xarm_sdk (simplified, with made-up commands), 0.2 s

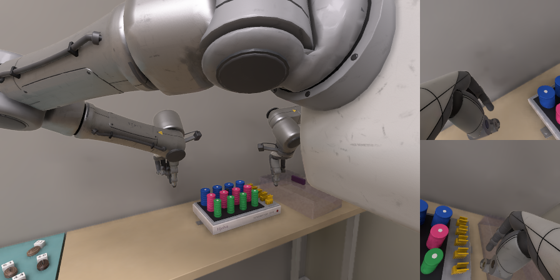R 539 -197 124, 3 -2 -100, 86 -51 4, 8, tips 16 34 134, 17 68 136, 7 48 75, -11 43 70. L 621 179 166, -1 -9 -100, -100 -4 1, 7, tips 16 -34 134, 17 -68 135, 7 -47 80, -11 -43 71. Base. Camera -109 379 466, 88 -42 -21, -43 -90 -2
right.set_servo_cartesian([538.7, -196.9, 124.0, 177.8, 0.2, 59.0])
right.set_gripper_position(65)
right.move_thumb(15.8, 33.6, 133.9)
right.move_index(16.7, 67.6, 135.8)
right.move_middle(6.7, 47.9, 75.2)
right.move_ring(-10.8, 43.2, 70.0)
left.set_servo_cartesian([621.0, 179.3, 165.9, 179.4, -5.4, -87.5])
left.set_gripper_position(59)
left.move_thumb(15.8, -33.7, 133.8)
left.move_index(17.0, -67.5, 134.9)
left.move_middle(7.1, -46.7, 80.1)
left.move_ring(-10.6, -43.2, 71.3)
base.move(0.0, 0.0, 0.0)

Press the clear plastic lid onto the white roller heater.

right.set_servo_cartesian([544.3, -221.8, 126.1, 178.0, 0.4, 49.2])
right.set_gripper_position(64)
right.move_thumb(15.9, 33.5, 133.9)
right.move_index(16.6, 67.2, 135.8)
right.move_middle(7.1, 48.7, 78.1)
right.move_ring(-10.8, 43.3, 70.4)
left.set_servo_cartesian([620.9, 179.4, 165.9, 179.4, -5.4, -87.5])
left.set_gripper_position(61)
left.move_thumb(16.1, -33.6, 133.8)
left.move_index(16.9, -67.3, 134.9)
left.move_middle(7.0, -46.7, 80.2)
left.move_ring(-10.6, -43.2, 71.4)
base.move(-0.1, 0.0, 0.0)
